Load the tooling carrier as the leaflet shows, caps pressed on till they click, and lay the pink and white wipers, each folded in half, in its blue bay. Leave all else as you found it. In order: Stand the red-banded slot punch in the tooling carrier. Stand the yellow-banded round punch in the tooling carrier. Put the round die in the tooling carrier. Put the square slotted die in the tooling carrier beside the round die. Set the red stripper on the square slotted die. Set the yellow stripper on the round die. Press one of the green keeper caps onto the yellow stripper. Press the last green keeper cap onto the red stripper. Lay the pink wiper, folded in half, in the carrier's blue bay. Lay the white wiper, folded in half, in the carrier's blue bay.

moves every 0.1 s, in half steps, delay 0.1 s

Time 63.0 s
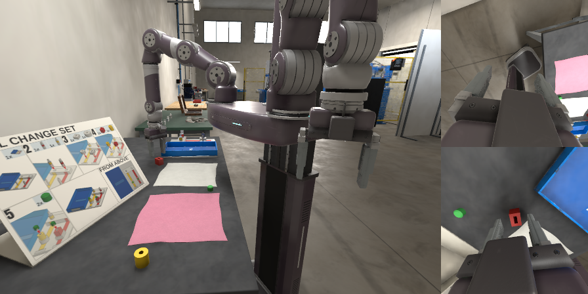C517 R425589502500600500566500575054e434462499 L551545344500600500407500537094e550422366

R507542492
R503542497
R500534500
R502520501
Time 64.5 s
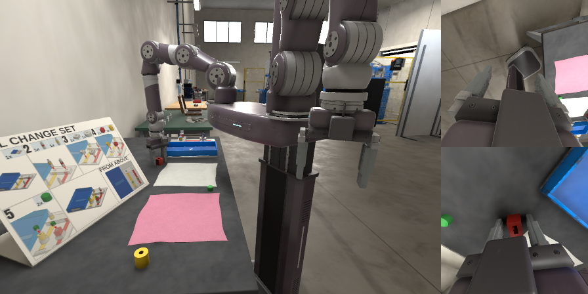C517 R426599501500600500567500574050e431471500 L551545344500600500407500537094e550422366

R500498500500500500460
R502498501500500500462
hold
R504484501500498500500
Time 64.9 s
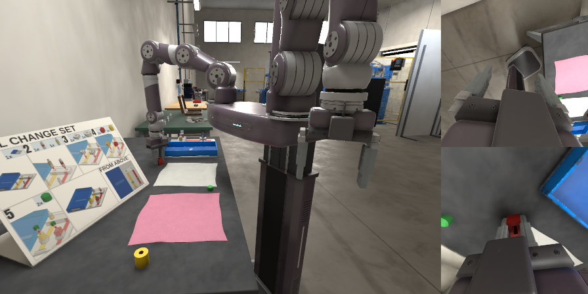C517 R426599501500600500567500574025e431471500 L551545344500600500407500537094e550422366

R504460506499494502500
R513440524500490500500
R527430550500484500500
R534436565501482498500e541440551 Le499500502
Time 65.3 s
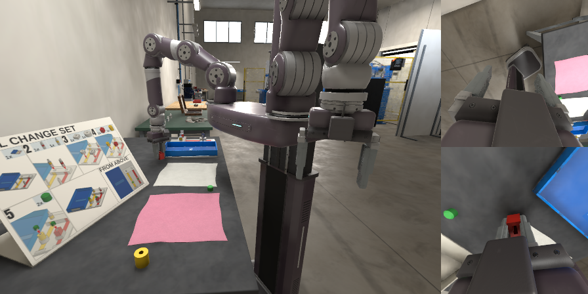C517 R429588506500600500561500579025e437461503 L551545344500600500407500537094e550422366

R529454566501484498500e538460548
R523470561500486500500
R519476558500488500500
R525474571498486499500
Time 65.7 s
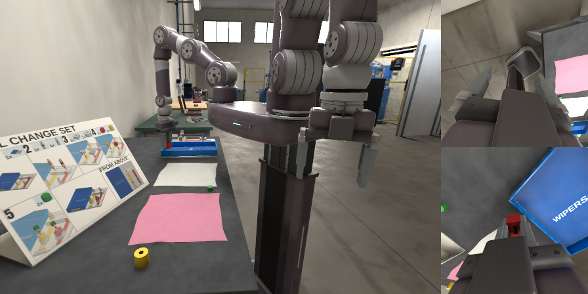C517 R434581519500600500553500585025e444454513 L551545344500600500407500537094e550422366

R535474591498482499500
R545476605500478500500
R550482609502476501500
R550484608503476499500
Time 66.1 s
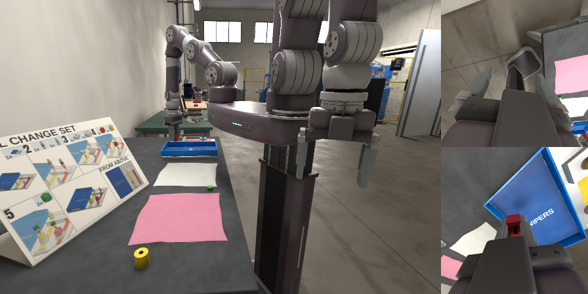C517 R444576542499600499537501593025e456451525 L551545344500600500407500537094e550422366

R551486606501478498500
R551488606501478498500
R550490608503478499500
R553492606503478499500
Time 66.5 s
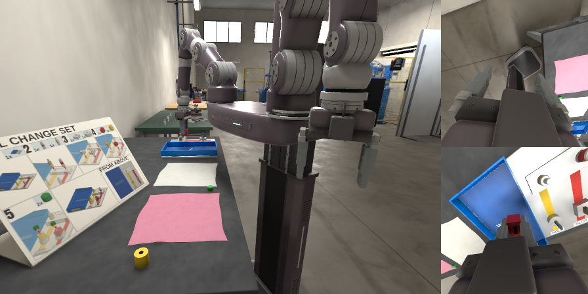C517 R453574561500600499524501597025e468453535 L551545344500600500407500537094e550422366

R552494608503478499500
R553496606503478499500
R551500606503476499500
R550502603503478499500
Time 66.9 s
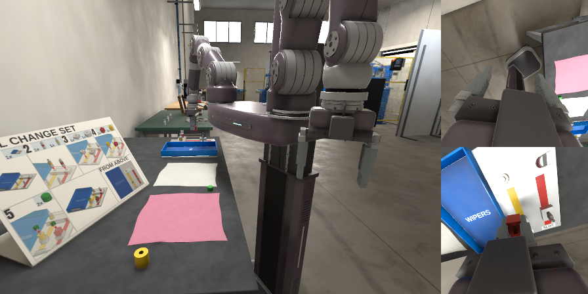C517 R464573583500600499508501600025e478460544 L551545344500600500407500537094e550422366

R549504599503478499500
R542508583503482499500
R531512560503486499500
R518514534
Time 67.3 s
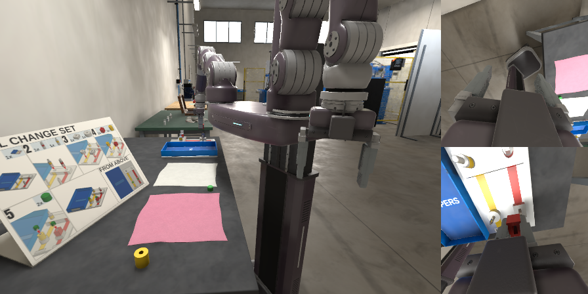C517 R473575601500600499495501600025e485471550 L552545344500600500407500537094e550422366

R506512513
R500510500
R499508497500500500500
R499506497
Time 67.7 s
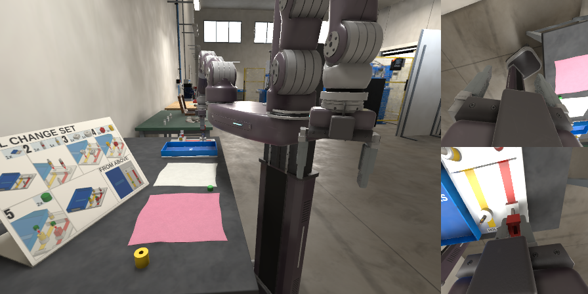C517 R473578603500600499494501600025e485474552 L551545344500600500407500537094e550422366

R499504497
hold
hold
hold
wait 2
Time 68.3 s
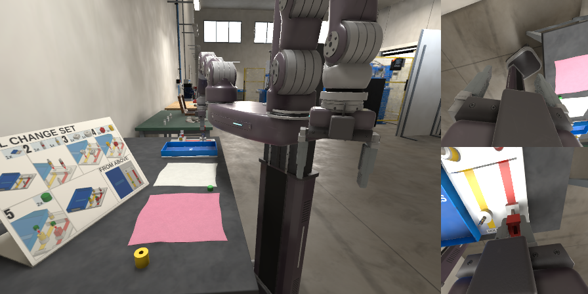C517 R473579603500600499494501600025e485475552 L551545344500600500407500537094e550422366

R499498496
hold
R499496496
hold
hold
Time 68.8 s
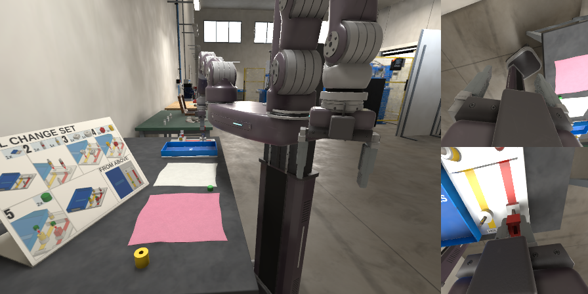C517 R473578602500600499494501600025e485474552 L551545344500600500407500537094e550422366

R499504497
R501510498
R501514496502500501500
R501518496
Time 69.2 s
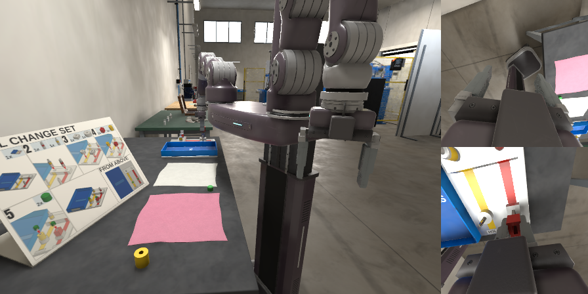C517 R473581602500600500494500600025e485476552 L551545344500600500407500537094e550422366

R499520496
R498522499
R500526500
R500528500
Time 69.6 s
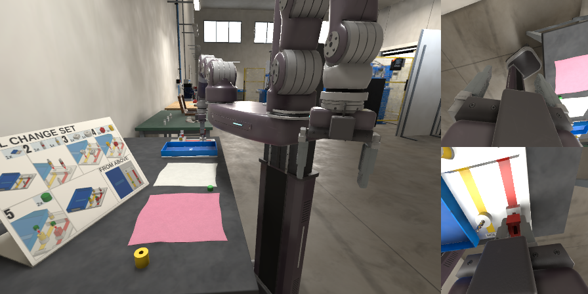C517 R473585602500600500494500600025e484480553 L552545344500600500407500537094e550422366

R498526499
R498520499
R498514499
R498508499
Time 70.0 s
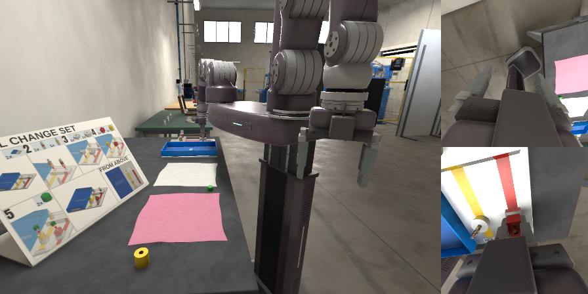C517 R473590602500600500494500600025e484484553 L552545344500600500407500537094e550422366

R498504499
hold
hold
R498500499500500500527
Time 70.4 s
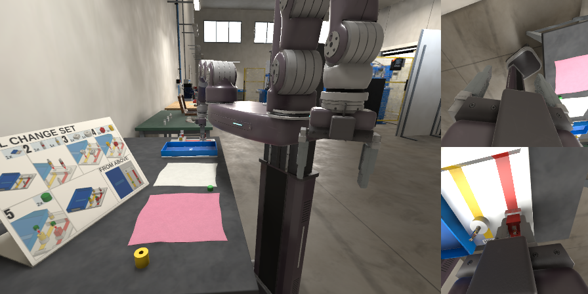C517 R473591602500600500494500600028e484484553 L552545344500600500407500537094e550422366

hold
hold
hold
R501482496
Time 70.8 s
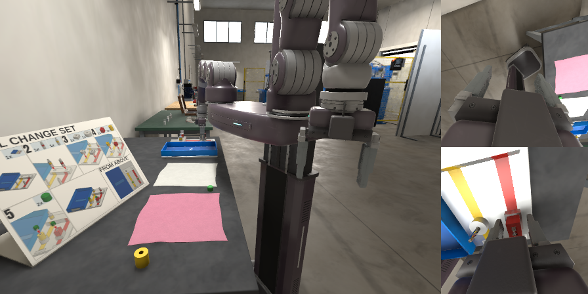C517 R473591602500600500494500600052e484485553 L551545344500600500407500537094e550422366

R499454496
R497430480
R489418454
R481428423
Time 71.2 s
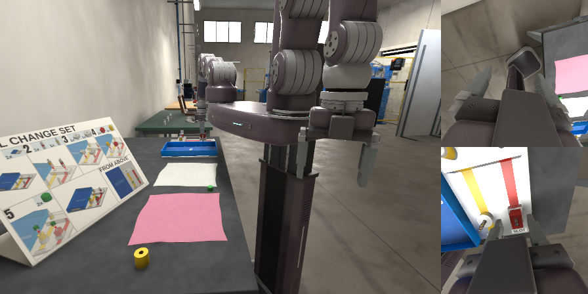C517 R472579598500600500494500600052e484471550 L552545344500600500407500537094e550422366

R477452400
R474476389
R472494384
R473504382
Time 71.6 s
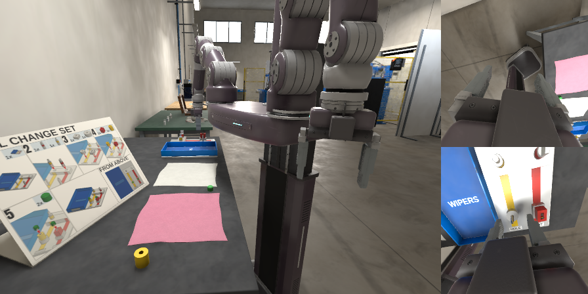C517 R467573577500600501494499600052e479456542 L552545344500600500407500537094e550422366

R475510380
R474514382
R476518383
R476520383
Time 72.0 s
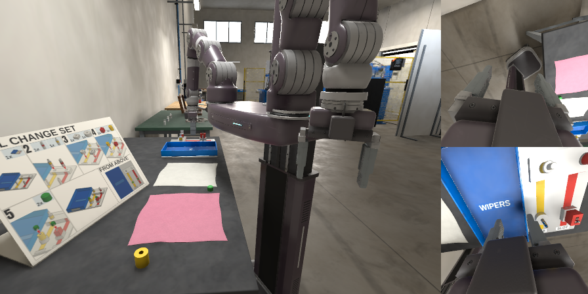C517 R462576553500600501494499600052e471451535 L551545344500600500407500537094e550422366

R479520382
R478520384
R480520384
R480520384
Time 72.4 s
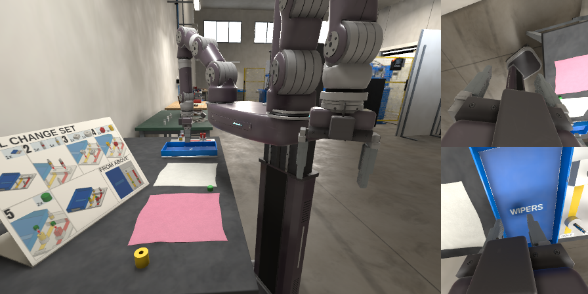C517 R457580529500600501494499600052e459452527 L551545344500600500407500537094e550422366

R481520382
R483520381
R483520381
R485518382
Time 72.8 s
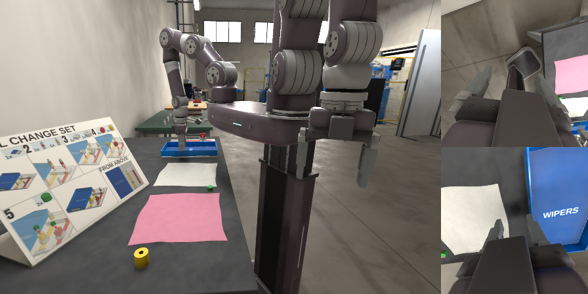C517 R453584505501600501494499600052e443458511 L551545344500600500407500537094e550422366

R488516381
R490514381
R490514380
R492512380
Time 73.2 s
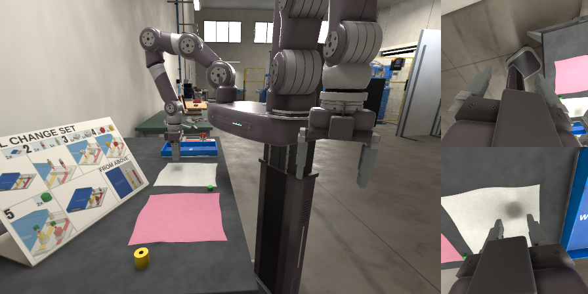C517 R451587481501600501494499600052e433462482 L551545344500600500407500537094e550422366

R495510379
R497508380
R499506380496500501500
R500504381
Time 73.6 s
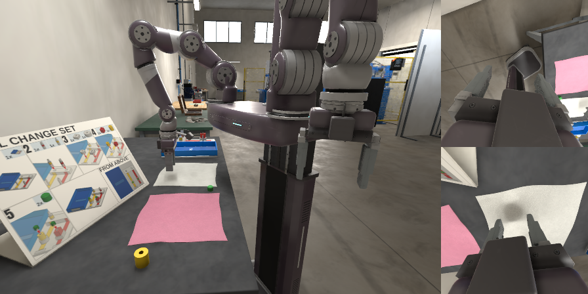C517 R450589457500600502494498600052e436463451 L551545344500600500407500537094e550422366

R503502380
R505500381
R505500381
R505498381
